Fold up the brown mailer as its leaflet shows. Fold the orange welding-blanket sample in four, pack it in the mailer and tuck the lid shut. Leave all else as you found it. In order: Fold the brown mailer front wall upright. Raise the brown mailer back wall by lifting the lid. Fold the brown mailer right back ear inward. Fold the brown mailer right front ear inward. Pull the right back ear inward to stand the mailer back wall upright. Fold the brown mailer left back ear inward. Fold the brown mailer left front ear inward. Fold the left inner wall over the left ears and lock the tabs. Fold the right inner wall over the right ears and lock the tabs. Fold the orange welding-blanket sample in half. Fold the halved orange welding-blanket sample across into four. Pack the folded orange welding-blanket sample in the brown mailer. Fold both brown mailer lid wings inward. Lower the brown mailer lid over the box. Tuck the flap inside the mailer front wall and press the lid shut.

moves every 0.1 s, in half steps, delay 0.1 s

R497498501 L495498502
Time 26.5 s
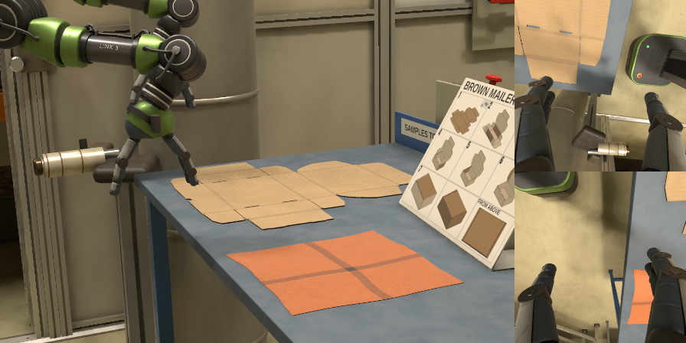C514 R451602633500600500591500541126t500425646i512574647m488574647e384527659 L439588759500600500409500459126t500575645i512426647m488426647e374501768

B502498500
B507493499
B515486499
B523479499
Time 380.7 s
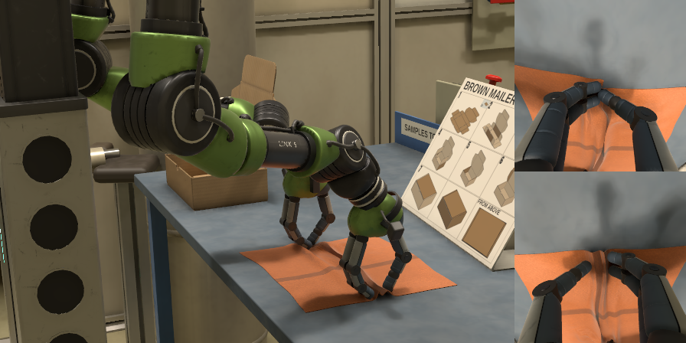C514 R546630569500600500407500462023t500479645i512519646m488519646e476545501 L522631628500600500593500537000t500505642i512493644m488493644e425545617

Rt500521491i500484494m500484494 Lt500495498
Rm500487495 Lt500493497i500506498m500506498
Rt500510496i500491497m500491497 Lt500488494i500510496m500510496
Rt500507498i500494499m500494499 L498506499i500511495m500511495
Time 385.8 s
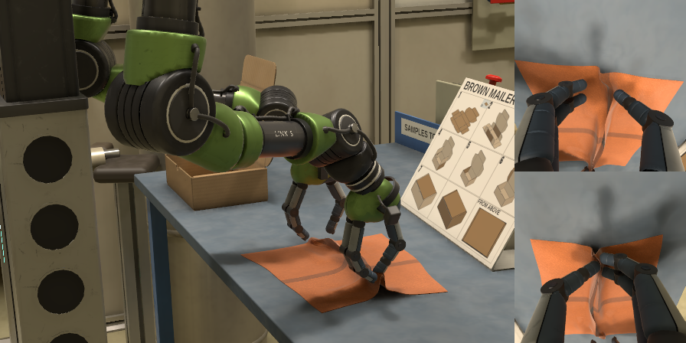C514 R545624568500600500407500463000t500491643i512508644m488508644e474544499 L525624625500600500594500535040t500529645i512472647m488472647e426545617

L504506497t500505500i500495500m500495500
L502510496t500505500i500495500m500495500
L501512498t500505500i500495500m500495500
L500512500t500505500i500495500m500495500
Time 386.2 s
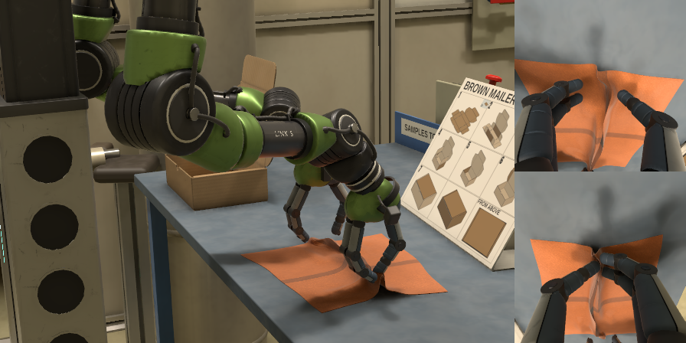C514 R545624568500600500407500463000t500491643i512508644m488508644e474544499 L527625625499600500594500534051t500535645i512467647m488466647e427545618

L500512500t500505500i500495500m500495500
L500514500t500505500i500495500m500495500
L498514499t500505500i500495500m500495500
L498512499t500503500
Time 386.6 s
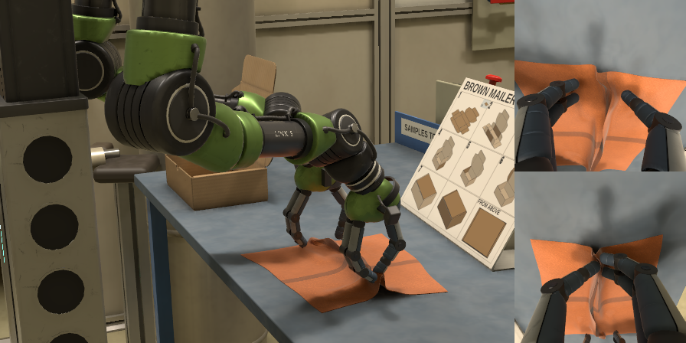C514 R545624568500600500407500463000t500491643i512508644m488508644e474544499 L527628625500600500594500534062t500540645i512461647m488461647e428546618

hold
hold
hold
L498500499
L498504499
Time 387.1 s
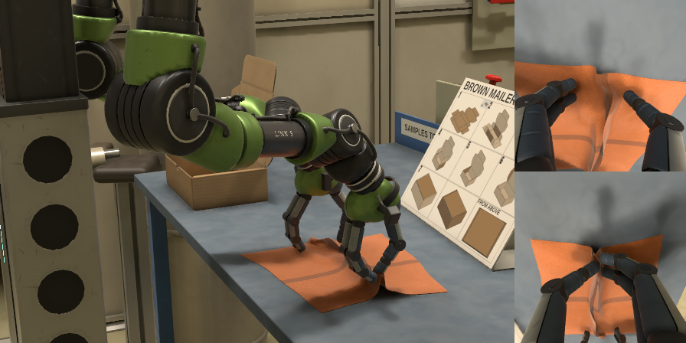C514 R545624568500600500407500463000t500491643i512508644m488508644e474544499 L527629625500600500594500534068t500543645i512458647m488458647e429546618

L498506499
L500508500
L499508502
L497508501
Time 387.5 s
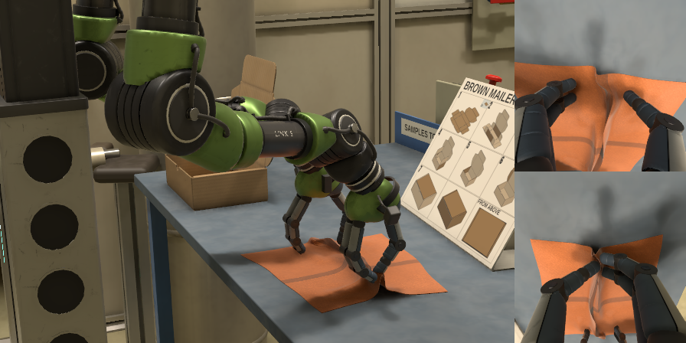C514 R545624568500600500407500463000t500491643i512508644m488508644e474544499 L527630625500600500594500534068t500543645i512458647m488457647e429546618

L497508501
Lm500501500
L497506501t500499500i500501500
Lt500494500i500505500m500505500
Lt500489499i500509500m500508500
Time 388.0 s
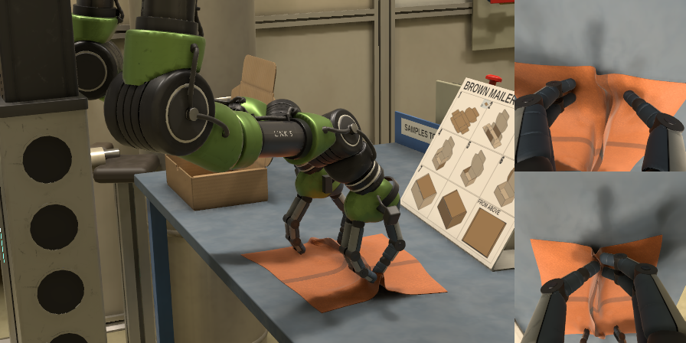C514 R545624568500600500407500463000t500491643i512508644m488508644e474544499 L527630625499600500594501534068t500543645i512458646m488457646e430546618

Lt500488499i500510500m500510500
Lt500489498i500510499m500510499
Lt500494500i500507500
Lt500497500m500505500
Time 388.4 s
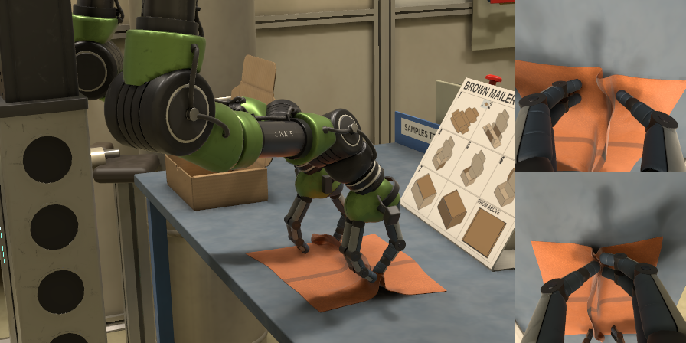C514 R545624568500600500407500463000t500491643i512508644m488508644e474544499 L527631625499600500594501534046t500530644i512467646m488467646e430546618

Lt500502501i500500501m500500501
Lt500507501i500496501m500496501
Lt500509501i500494501m500494501
Lt500509501i500493501m500493501
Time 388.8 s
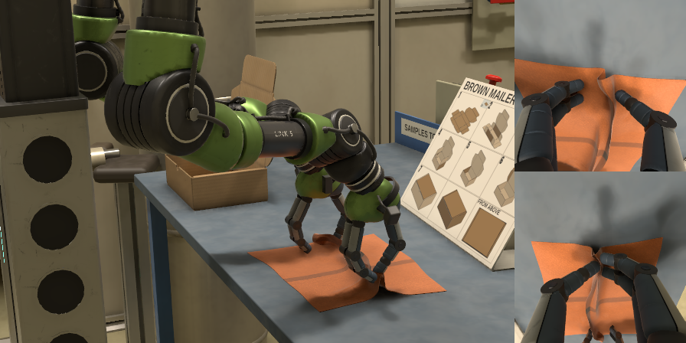C514 R545624568500600500407500463000t500491643i512508644m488508644e474544499 L527630625500600500594500534046t500532645i512468646m488468646e430546618

Lt500507501i500493501m500494501
Lt500506501i500494501m500494501
Li500495501
Lt500499500i500500501m500500501
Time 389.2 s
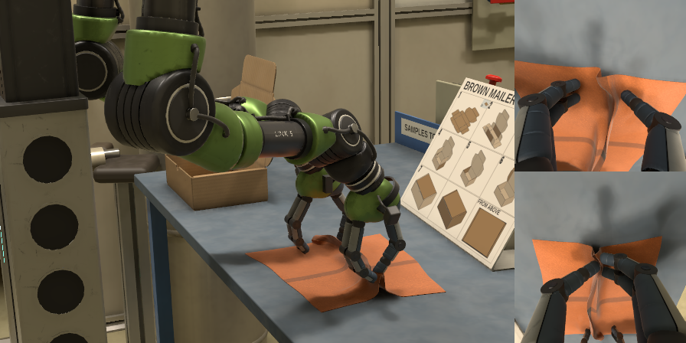C514 R545624568500600500407500463000t500491643i512508644m488508644e474544499 L527630625500600500594500534059t500540646i512463646m488463647e430546618

Lt500492499i500506500m500506500
Lt500484497i500511498m500512498
Lt500480495i500516497m500516497
Lt500484496i500514497m500514497
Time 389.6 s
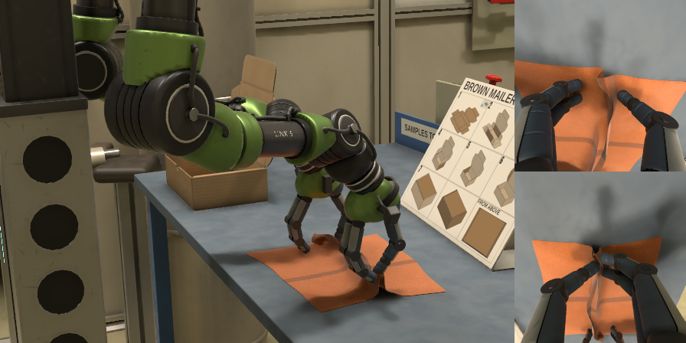C514 R545624568500600500407500463000t500491643i512508644m488508644e474544499 L527631625499600500594501534044t500530644i512469646m488469646e430546618

Lt500492499i500508499m500508499
L498502499t500499502i500503501m500503501
L498504499t500503503
Li500499502
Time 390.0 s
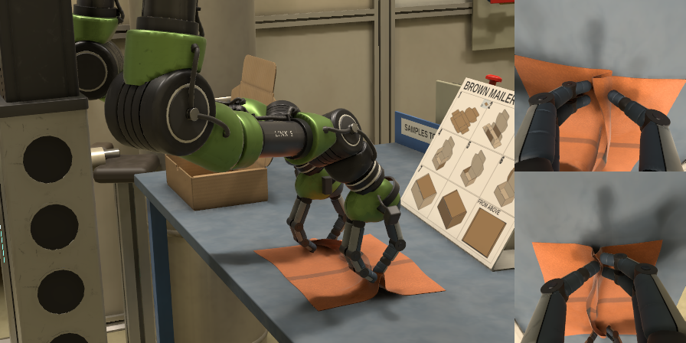C514 R545624568500600500407500463000t500491643i512508644m488508644e474544499 L527631625499600500594501534023t500519642i512479644m488479644e430546618

Lt500503502m500499502
hold
Lt500506502i500496502m500496502
Lt500510501i500491501m500491501
Lt500512501i500489501m500489501
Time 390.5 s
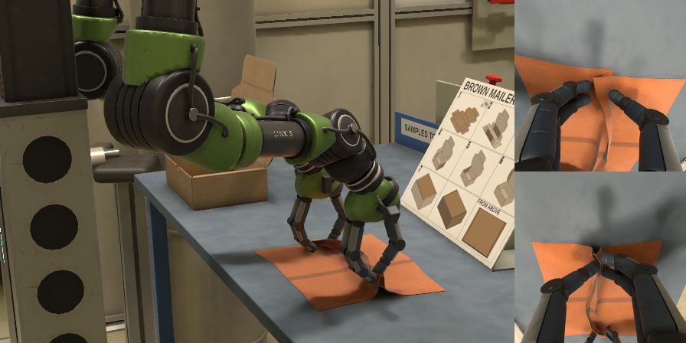C514 R545624568500600500407500463000t500491643i512508644m488508644e474544499 L527631625500600500594500534025t500521644i512479645m488479645e429546618

L496508500500500500500t500511501i500489501m500488501
L496506500t500509501i500490501m500490501
Lt500507501i500491501m500491501
Lt500506501m500493501
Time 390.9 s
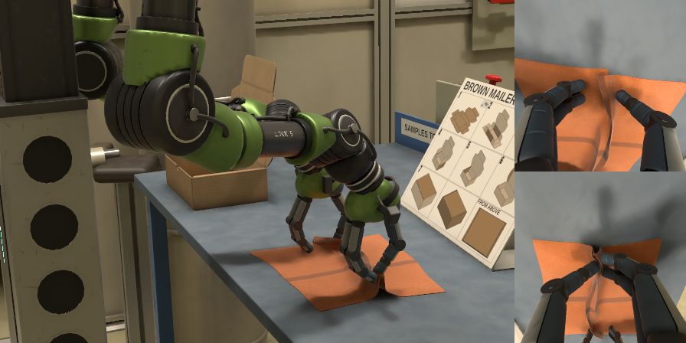C514 R545624568500600500407500463000t500491643i512508644m488508644e474544499 L527630625500600500594500534042t500531645i512471646m488471646e429546618

Lt500500501i500499501m500499501
Lt500491499i500507500m500507500
Lt500482496i500514498m500514498
Lt500477493i500518496m500518496
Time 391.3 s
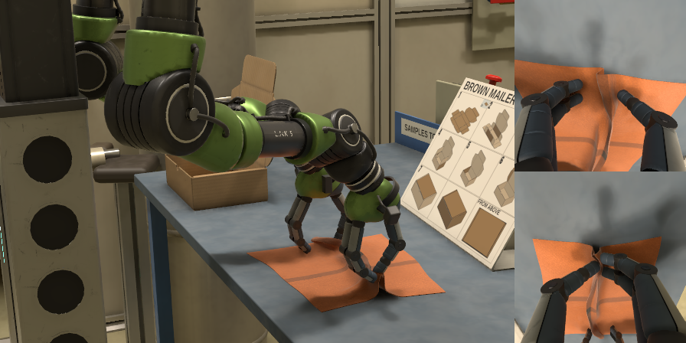C514 R545624568500600500407500463000t500491643i512508644m488508644e474544499 L527630625500600500594500534049t500534646i512467646m488467646e429546618

Lt500482495i500515497m500515497
Lt500493498i500508499m500508499
Lt500501502i500502501m500502501
L498502499t500504503i500499502m500499502
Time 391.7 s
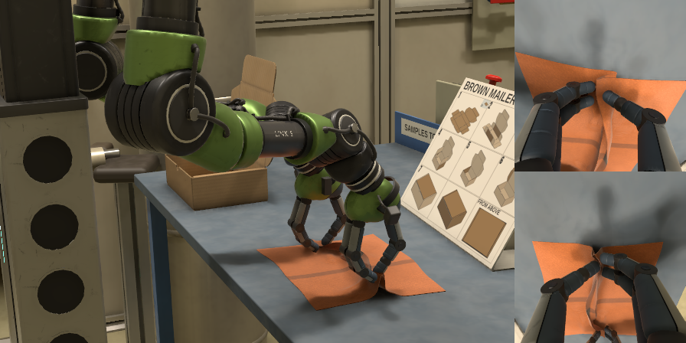C514 R545624568500600500407500463000t500491643i512508644m488508644e474545499 L527631625500600500594500534010t500512640i512485643m488485643e429546618

L498504499t500505503i500497502m500497502
L498506499t500505503i500497502m500497502
Li500497502
Lt500505503i500497502m500497502
Li500497502
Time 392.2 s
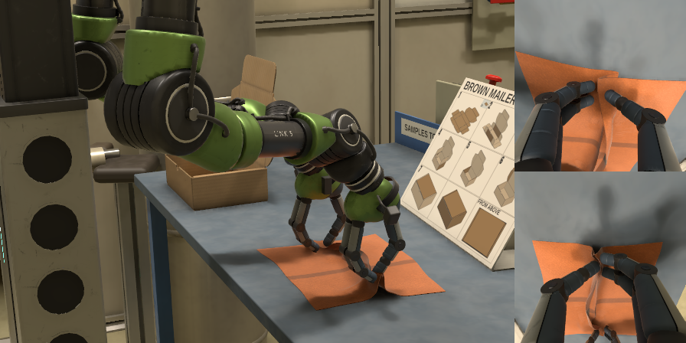C514 R545624568500600500407500463000t500491643i512508644m488508644e474544499 L527631625500600500594500534014t500515643i512484645m488484645e429546618

Lt500507502i500494502m500495502
L496508500t500511502i500491502m500491502
L496506500t500513503i500489502m500489502
Lt500512502i500489501m500489501
Lt500511502i500488502m500489502
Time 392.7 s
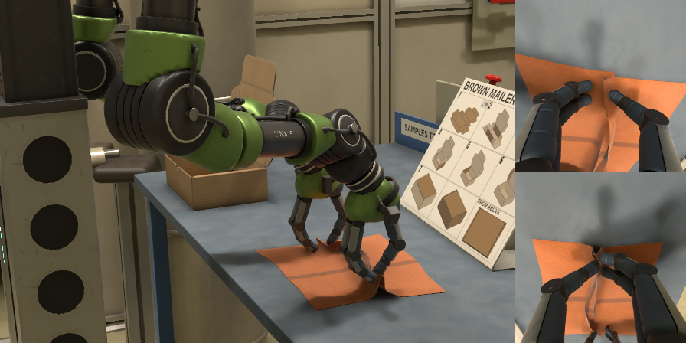C514 R545624568500600500407500463000t500491643i512508644m488508644e474544499 L527631625500600500594500534024t500521644i512480645m488480645e429546618

Lt500511502i500489502m500489502
Lt500512502i500490502m500490502
Lt500506501i500494501m500494501
L496508500t500495499i500502500m500502500
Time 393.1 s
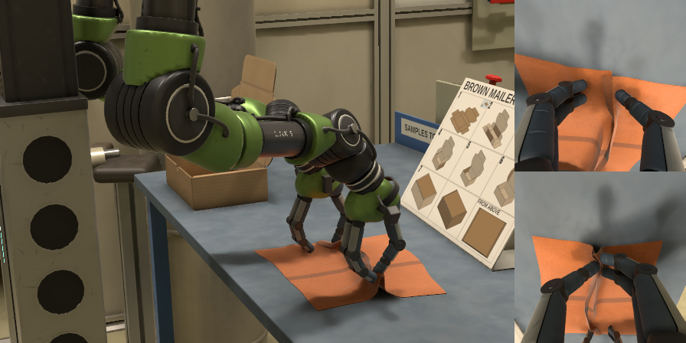C514 R545624568500600500407500463000t500491643i512508644m488508644e474544499 L527630625500600500594500534042t500532646i512472646m488473646e429546618

L496506500t500485496i500509498m500510498
Lt500477493i500516496m500516496
L497506501t500479493i500516496m500516496
Li500512497m500512497
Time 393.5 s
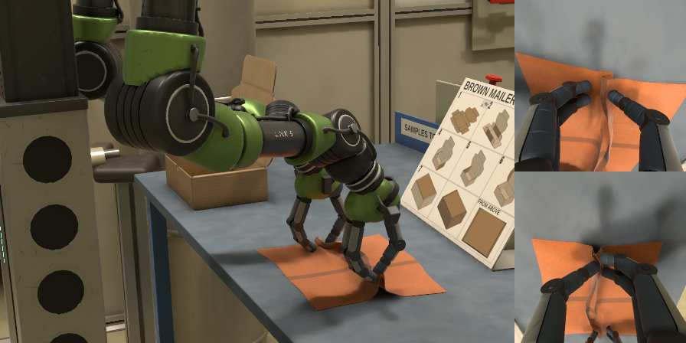C514 R545624568500600500407500463000t500491643i512508644m488508644e474545499 L527631625500600500594500534016t500516641i512482644m488483644e429546618

L500502500t500496500i500505500m500505500
L498502499t500503503i500500502m500500502
L498504499t500506505i500498503m500497503
Lt500506504i500497503
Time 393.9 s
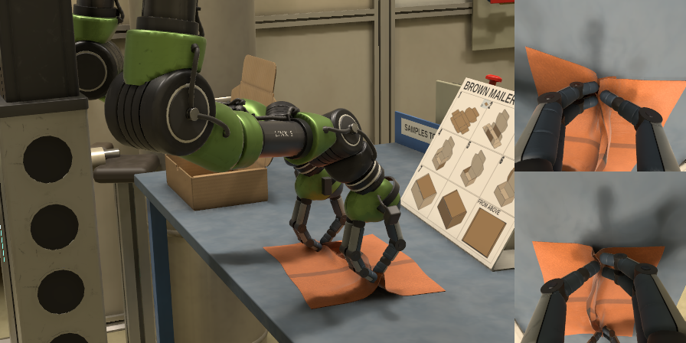C514 R545624568500600500407500463000t500491643i512508644m488508644e474544499 L527631625500600500594500534002t500509640i512489643m488490643e429546618

Lt500506503m500496502
Lt500505503m500497502
Lt500505503i500496502m500497502
Lt500505503m500497502
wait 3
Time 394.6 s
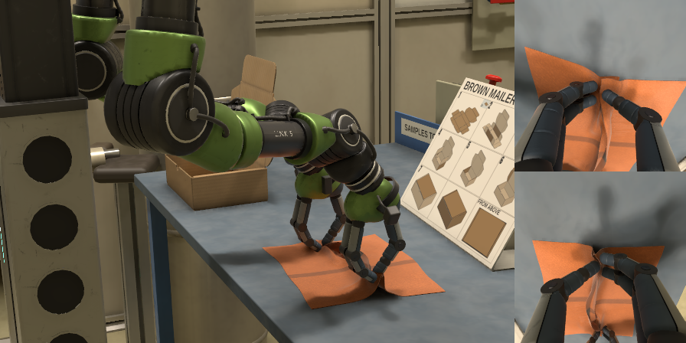C514 R545624568500600500407500463000t500491643i512508644m488508644e474544499 L527631625500600500594499534006t500511643i512487645m488488645e429546618

L496504500
L495498502499500502500t500506502i500496501m500496501
L496494503t500507502i500495501m500495501
L501488503t500508502i500494501m500493501
L504484502t500508502i500494501m500494501
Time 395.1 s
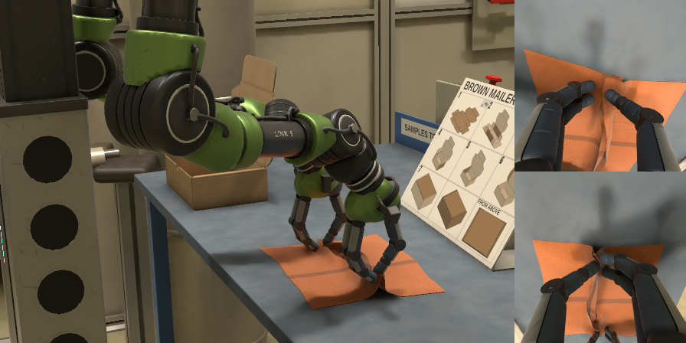C514 R545624568500600500407500463000t500491643i512508644m488508644e474545499 L527630625500600500594500534015t500516644i512484646m488484646e429546618

L504482502t500506501i500495501m500495501
L504484502t500505500i500495500m500495500
L502486501
L502490501t500505500i500495500m500495500
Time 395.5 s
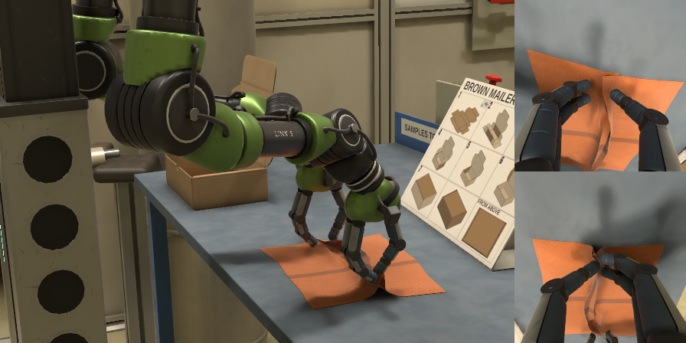C514 R545624568500600500407500463000t500491643i512508644m488508644e474544499 L527628626500600500594500534027t500523646i512479647m488479647e429546617

L502492501
L502494501t500505500i500494500m500495500
Li500496500
Lt500505500i500494500m500494500
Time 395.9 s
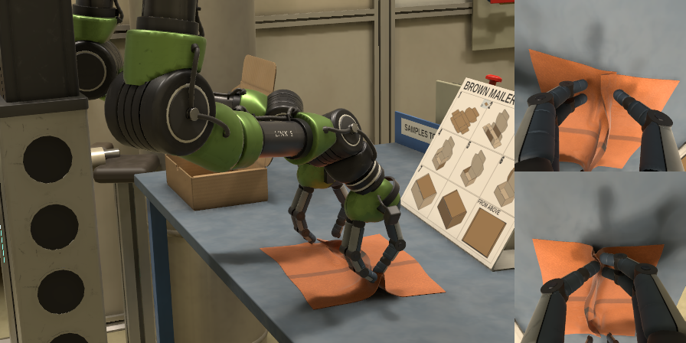C514 R545624568500600500407500463000t500491643i512508644m488508644e474544499 L528626626500600500594500534038t500529646i512473647m488473647e429546617

L498498499i500496500
hold
hold
hold
Lt500503500i500497500m500497500
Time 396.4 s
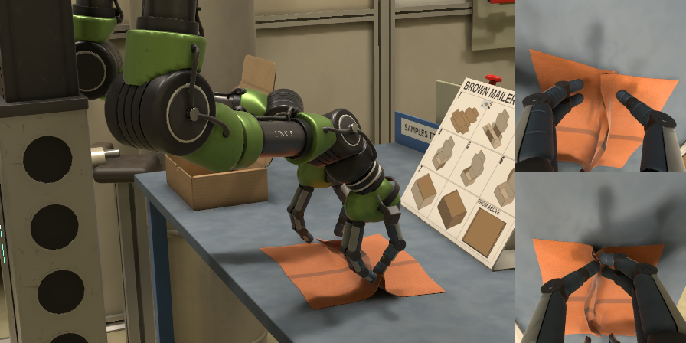C514 R545624568500600500407500463000t500491643i512508644m488508644e474544499 L528626626500600500594500534047t500533646i512468647m488468647e429546617

hold
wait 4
L504500500
L511502501
L517502502
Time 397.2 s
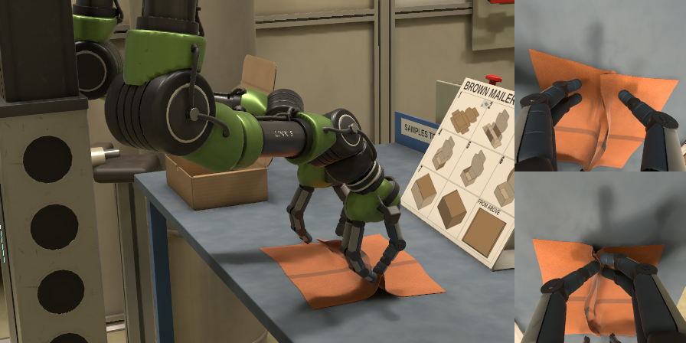C514 R545624568500600500407500463000t500491643i512508644m488508644e474544499 L528626626500600500594500534052t500535646i512466646m488466647e429546617

L520504504
L519510503
L514514503
L506516501
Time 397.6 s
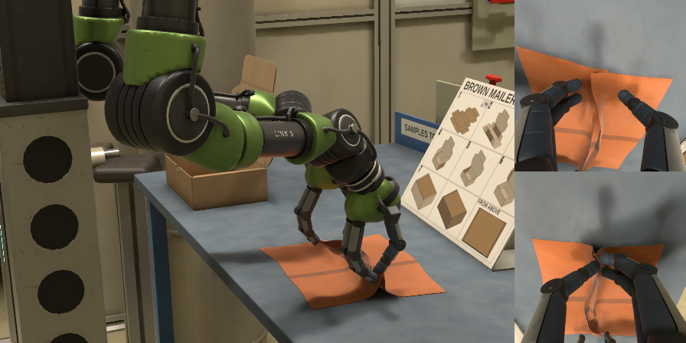C514 R545624568500600500407500463000t500491643i512508644m488508644e474544499 L532627626500600500594500534052t500535646i512466646m488466647e433546617

L502514501
hold
hold
hold
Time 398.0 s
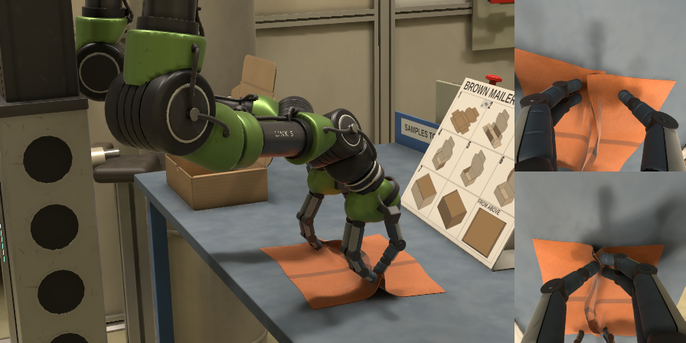C514 R545624568500600500407500463000t500491643i512508644m488508644e474544499 L533630627500600500594500534052t500535646i512466646m488466647e434547617

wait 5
L497500501
L497502501
L498504499
L498504499
L498504499
L498506499
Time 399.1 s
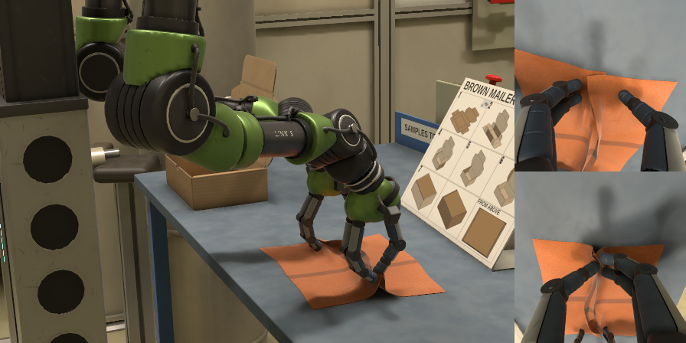C514 R545624568500600500407500463000t500491643i512508644m488508644e474544499 L532630627500600500594500534052t500535646i512466646m488466647e434547617

L496506498t500503500i500497500m500497500
L494506499i500496500m500496500
L492504498t500505500i500493500m500493500
L490504497t500505500i500493501m500492500
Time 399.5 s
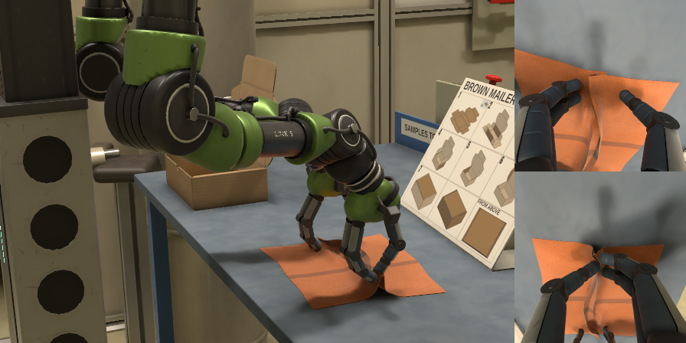C514 R545624568500600500407500463000t500491643i512508644m488508644e474544499 L532630627500600500594500534055t500537646i512464646m488465646e435547617

L489504496t500507500i500490501m500490500
L489504496t500507500m500491500
L488504498t500509500i500489500m500491500
L488504498i500491500
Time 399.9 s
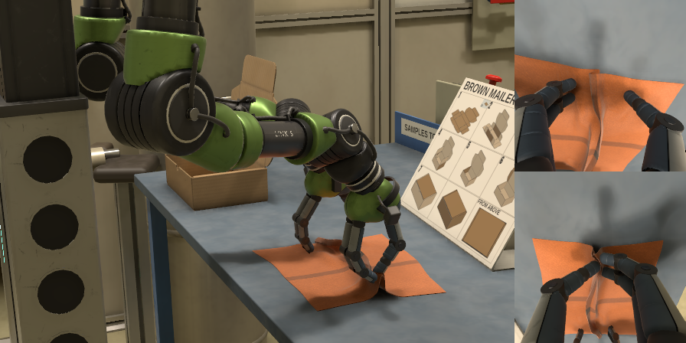C514 R545624568500600500407500463000t500491643i512508644m488508644e474544499 L531630626499600500594501534071t500544646i512457646m488455646e433546617

L489504496t500508499i500489499m500497500
L490504497t500506499i500492500
L490504497t500508499i500491499m500497500
L490504497t500505500i500494500
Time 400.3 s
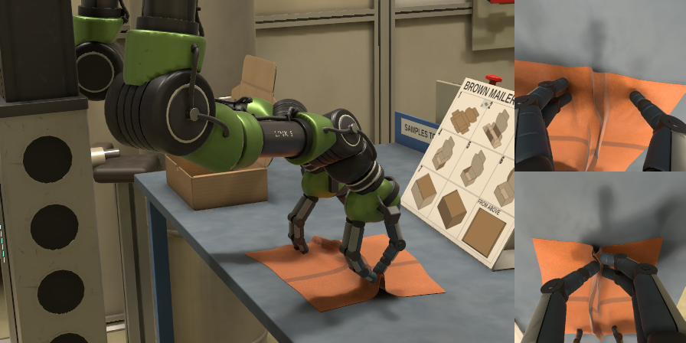C514 R545624568500600500407500463000t500491643i512508644m488508644e474544499 L530631626499600500594501534087t500553645i512446646m488451646e432546617

L489504496t500502501i500494500m500493501
L489504496t500499501i500499501
L488504498t500501501i500500501m500491501
L488504498t500502500i500502500m500493500
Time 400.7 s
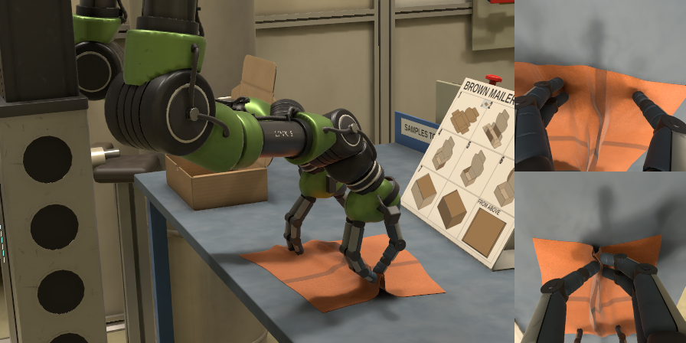C514 R545624568500600500407500463000t500491643i512508644m488508644e474544499 L529631625499600500594501534096t500556645i512441646m488445647e431546618

L488504498t500505500i500499500m500491499
L489504496t500504500i500499500
L490504497t500507500i500496500m500492499
L490504497i500496500m500498500
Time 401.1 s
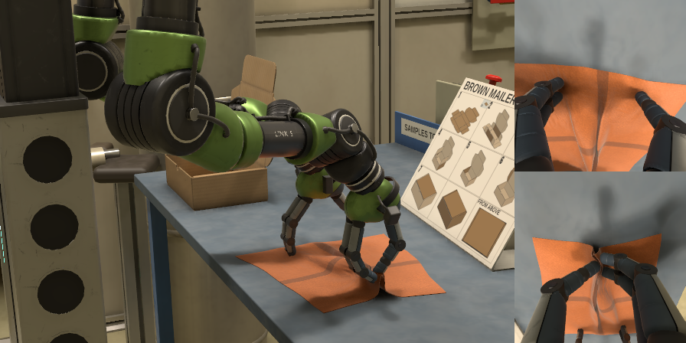C514 R545624568500600500407500463000t500491643i512508644m488508644e474544499 L527631625500600500594500534105t500561645i512441646m488436646e430546618

L489504499t500508500i500493500m500499500
L488504498i500494500m500501501
L489504496t500507500i500490500m500498501
L489504496t500505499
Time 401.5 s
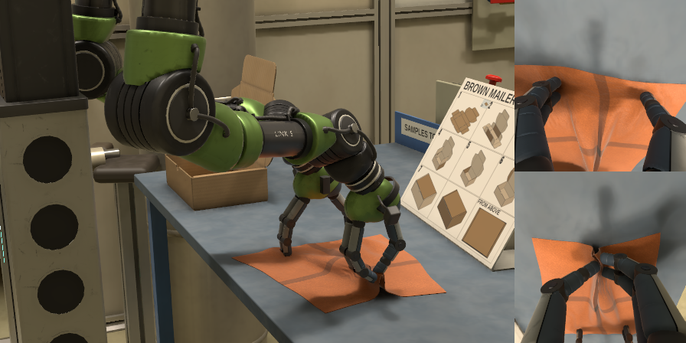C514 R545624568500600500407500463000t500491643i512508644m488508644e474544499 L526631624500600500594500534116t500569646i512437647m488434646e428546618

L489506496t500507499i500488499m500496500
L490504497i500491498
L490504497m500498500
Lt500500501i500497499m500501500
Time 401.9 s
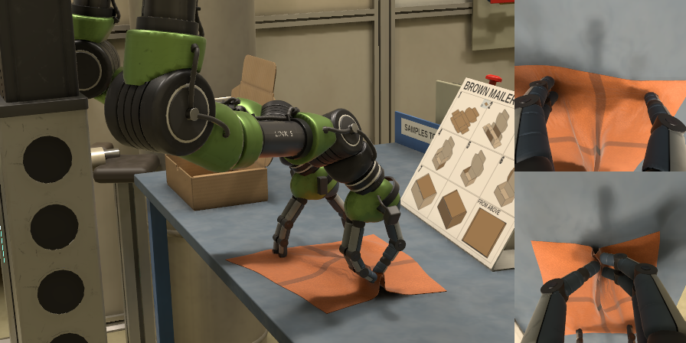C514 R545624568500600500407500463000t500491643i512508644m488508644e474544499 L525631624500600500594500534126t500575645i512427647m488430647e427545618

Lt500491503i500506502m500506502
Lt500482505i500514504m500512503
Lt500474506i500520506m500518504
Li500517504
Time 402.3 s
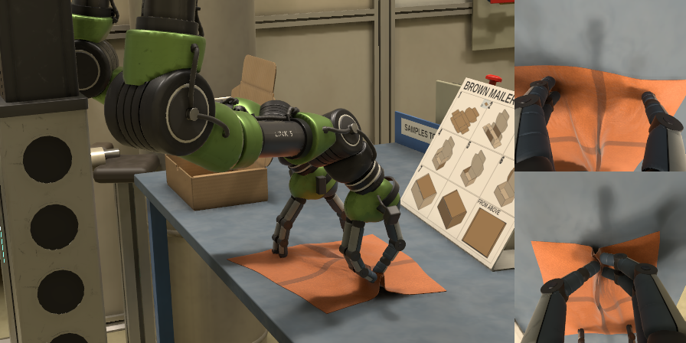C514 R545624568500600500407500463000t500491643i512508644m488508644e474544499 L524630624500600500594500534123t500571646i512429647m488433648e427545618

Lt500486502i500511502m500510501
Lt500497500i500503500m500502500
Lt500503499i500499499m500498499
Lt500506498i500497499m500496499
L495510502i500497499m500496499
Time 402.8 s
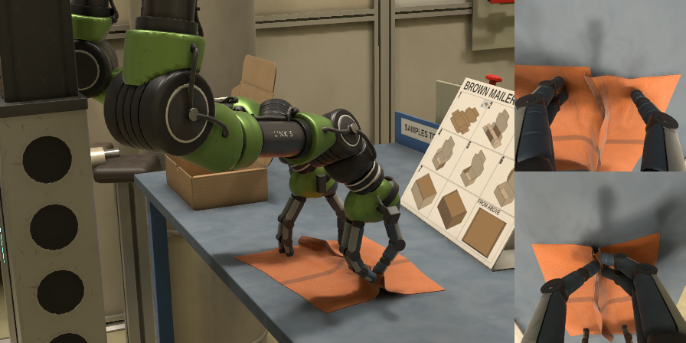C514 R545624568500600500407500463000t500491643i512508644m488508644e474544499 L525630623500600500594500534096t500556650i512440650m488444649e427545618

L495504502500498500500t500507498i500496499m500494499
L496500503500494500500t500508497i500496498m500492498
L498496504500492500500t500508497i500496497m500492497
L501496503500492500500t500502498i500500498m500497498
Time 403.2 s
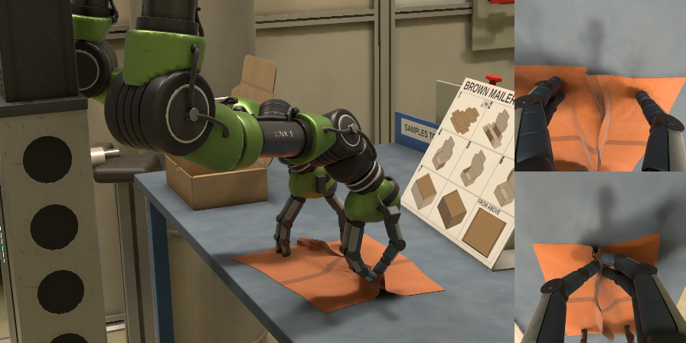C514 R545624568500600500407500463000t500491643i512508644m488508644e474545499 L524630624500600500594500535109t500564647i512436648m488438648e426545618

L501496503500492500500t500495501i500502500m500503500
L499498502500494500500t500485502i500509502m500511502
L499498502500492500500t500496500i500504500m500504500
L499498502500492500500t500496501i500505501m500504501
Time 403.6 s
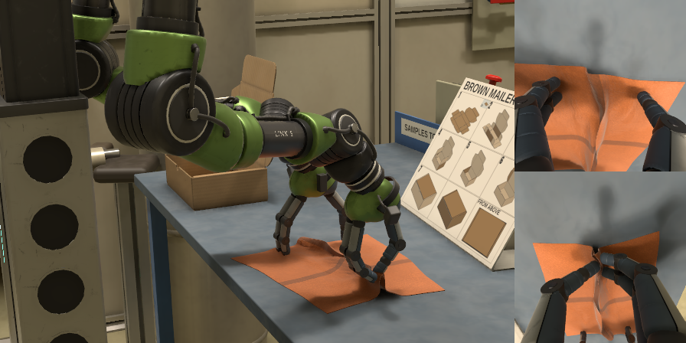C514 R545624568500600500407500463000t500491643i512508644m488508644e474544499 L524630624500600500592500540107t500562646i512437647m488438647e427545618

L501498503500492500500t500503499i500498499m500498499
L501500503502494501500t500498499i500503499m500503499
L501500503500492500500t500499499i500502499
L500500500500492500500t500497499i500504499m500504499
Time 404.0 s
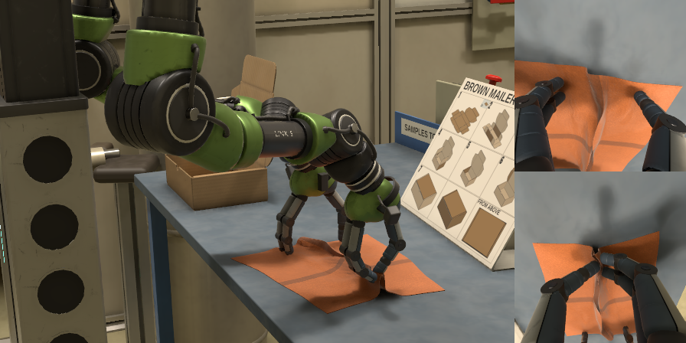C514 R545624568500600500407500463000t500491643i512508644m488508644e474544499 L524629625500600500590500544101t500559646i512441647m488441647e427545618

L499498502500492500500t500496500i500504500m500504500
L501498503500494500500t500493501i500505501m500506501
L501500503500492500500t500499500i500501500m500502500
L501500503500492500500t500496500i500505500m500505500
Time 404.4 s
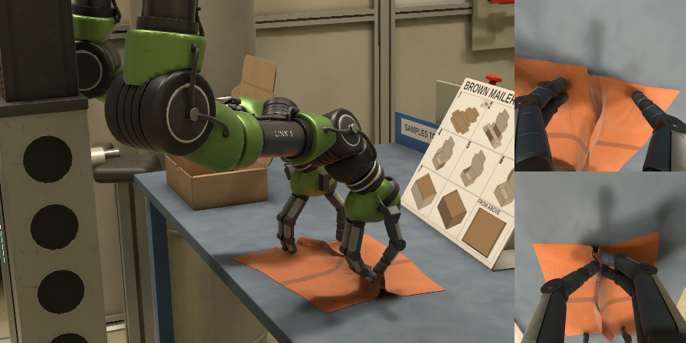C514 R545624568500600500407500463000t500491643i512508644m488508644e474544499 L525629625500600500588500548091t500554646i512446647m488447646e428545618

L499500502500492500500m500504500
L499498502501492498500t500496500i500505500m500505500
L499500502501492498500t500496500i500505500m500505500
L499500502500492500500t500496500i500505500m500505500
